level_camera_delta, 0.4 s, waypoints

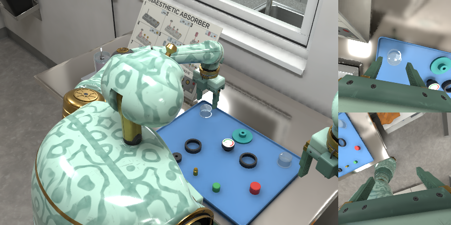R 311 632 491, 0 100 0, 55 0 -84, 110. L 137 924 1126, 0 100 0, 70 0 -71, 62. Base. Camera 993, 0 66 75, 100 0 0

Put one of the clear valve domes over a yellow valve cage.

R500500500 L498544500 B500500500
